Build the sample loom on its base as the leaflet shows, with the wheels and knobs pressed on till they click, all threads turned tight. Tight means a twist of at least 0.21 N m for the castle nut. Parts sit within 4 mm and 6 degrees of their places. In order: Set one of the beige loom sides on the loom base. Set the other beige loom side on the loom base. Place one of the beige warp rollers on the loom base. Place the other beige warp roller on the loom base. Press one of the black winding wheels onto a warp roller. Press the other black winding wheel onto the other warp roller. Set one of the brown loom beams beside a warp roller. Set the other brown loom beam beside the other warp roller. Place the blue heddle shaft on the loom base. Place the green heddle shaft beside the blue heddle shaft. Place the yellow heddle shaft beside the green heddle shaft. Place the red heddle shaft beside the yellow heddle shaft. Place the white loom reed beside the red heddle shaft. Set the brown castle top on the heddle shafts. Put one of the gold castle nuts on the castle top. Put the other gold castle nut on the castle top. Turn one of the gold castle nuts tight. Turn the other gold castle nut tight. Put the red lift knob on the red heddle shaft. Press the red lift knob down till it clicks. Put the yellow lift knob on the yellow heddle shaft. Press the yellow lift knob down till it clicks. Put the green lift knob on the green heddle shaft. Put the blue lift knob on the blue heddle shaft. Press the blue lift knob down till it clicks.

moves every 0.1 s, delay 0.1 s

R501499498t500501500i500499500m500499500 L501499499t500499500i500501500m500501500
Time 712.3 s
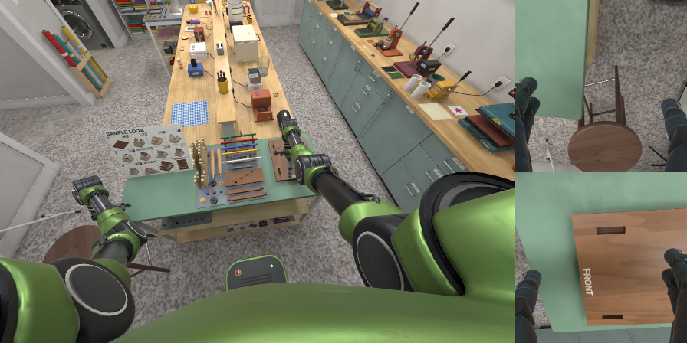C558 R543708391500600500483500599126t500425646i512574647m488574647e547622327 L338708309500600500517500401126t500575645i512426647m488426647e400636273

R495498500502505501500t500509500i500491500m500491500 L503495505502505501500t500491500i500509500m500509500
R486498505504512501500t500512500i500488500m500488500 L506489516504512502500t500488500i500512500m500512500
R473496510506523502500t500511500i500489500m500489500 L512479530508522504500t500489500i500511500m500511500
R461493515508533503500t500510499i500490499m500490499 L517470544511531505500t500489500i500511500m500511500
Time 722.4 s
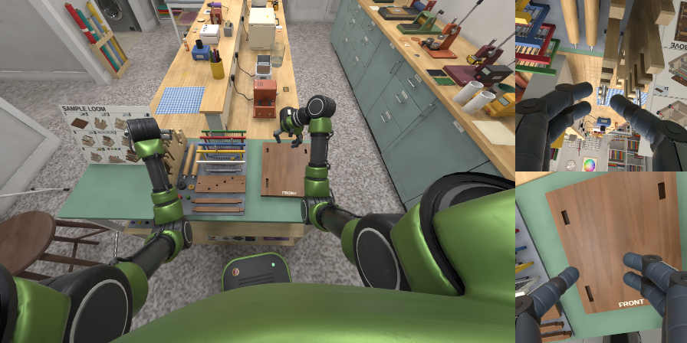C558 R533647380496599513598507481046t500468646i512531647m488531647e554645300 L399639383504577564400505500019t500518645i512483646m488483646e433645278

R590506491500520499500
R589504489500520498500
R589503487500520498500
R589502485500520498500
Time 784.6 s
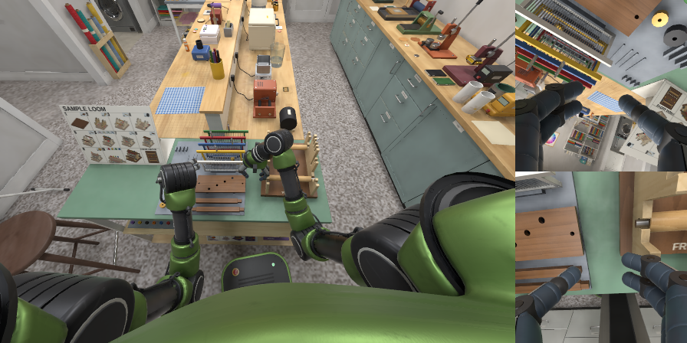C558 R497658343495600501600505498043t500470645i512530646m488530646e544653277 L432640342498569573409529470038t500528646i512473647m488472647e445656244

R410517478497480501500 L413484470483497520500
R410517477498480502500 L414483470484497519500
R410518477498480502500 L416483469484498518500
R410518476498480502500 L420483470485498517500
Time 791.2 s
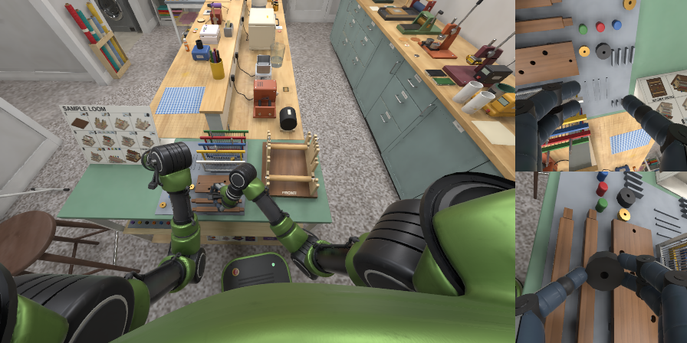C558 R455673325436571530490454588031t500477644i512525646m488526646e547655263 L420637336482593531404477515044t500531646i512470647m488470647e446653260

R584467511543471501500 L591510518486531500500
R585464512542472498500 L592509516487531500500
R586463513540474495500 L592509514487531499500
R587465515537477494500 L593509512487531499500
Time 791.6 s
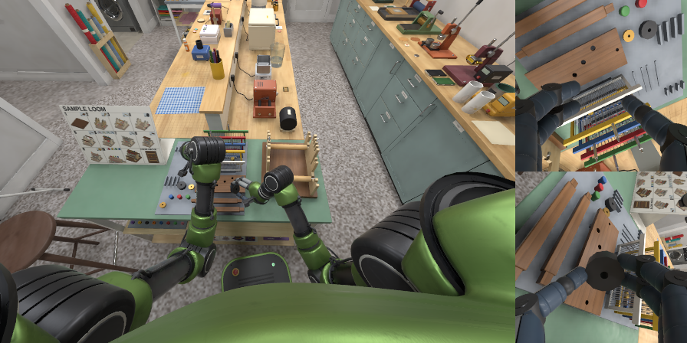C558 R479664329422552535471420553031t500477644i512525646m488526646e557656248 L447640342489597520414481548044t500531646i512470647m488470647e453651266

R588469517534479495500 L593509510487531499500
R589476520531481496500 L593508507488530498500
R591483523528482498500 L593508505488530498500
R592491524525483500500 L593509503488530497500
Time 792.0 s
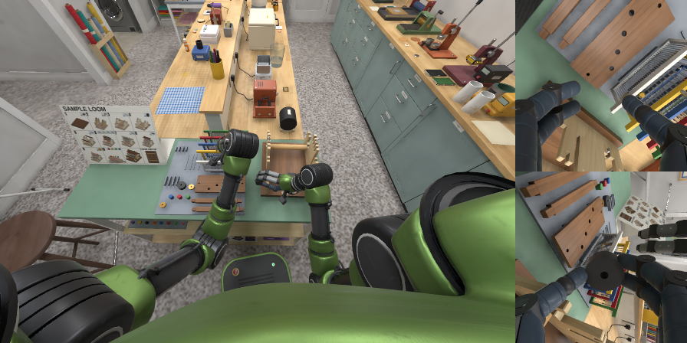C558 R508652335414541532459409506031t500477644i512525646m488526646e554655243 L478643347494600507437491577044t500531646i512470647m488470647e463647272

R593497525522485502500 L592512503488531496500
R594504523520486504500 L590518504488532495500
R594509521518488506500 L586526506489532494500
R593517518515490508500 L574537509490531494500
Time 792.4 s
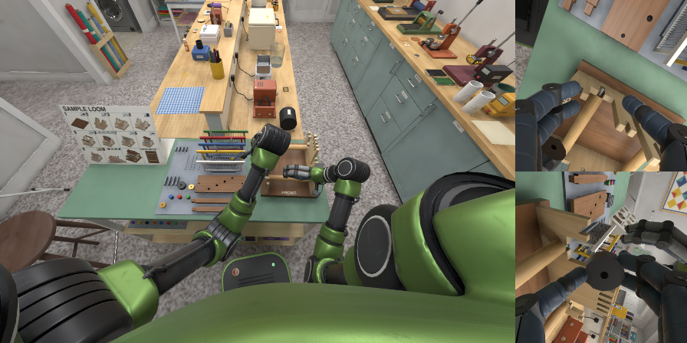C558 R536650342409532525462410477031t500477644i512525646m488526646e552656253 L507647348497600496465503594044t500531646i512470647m488470647e474642277

R591524515513491509500 L559545510490529494500
R586537512510492509500 L539546509492523495500
R578548510508493508500 L522540506495516496500
R564557506506493507500 L509528503
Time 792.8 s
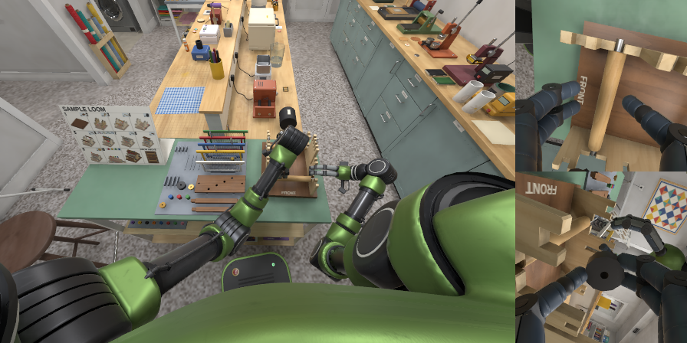C558 R559655347404522519472412463031t500477644i512525646m488525646e560655265 L525657350498599486493514599044t500531646i512470647m488470647e479638280

R549559503505493507500t500528488i500474490 L502516501499504498500
R527549501504494506500 L500506500
R508535500503496504500
R498519499502498502500
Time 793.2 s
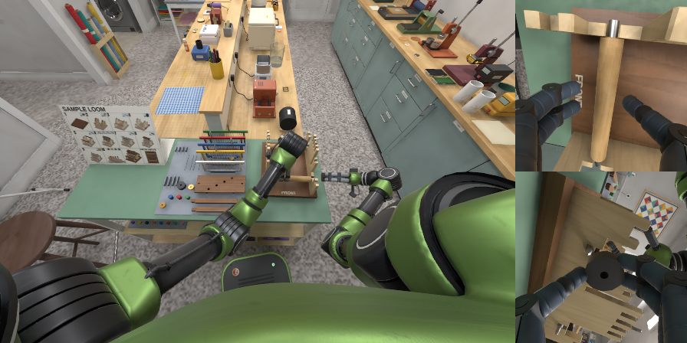C558 R580673349401511511485412454031t500477644i512525646m488525646e570653273 L529666351499598483504517598044t500531646i512470647m488470647e478638280

hold
Rt500523492i500479492m500476491
Rt500519494i500482494m500479493
hold
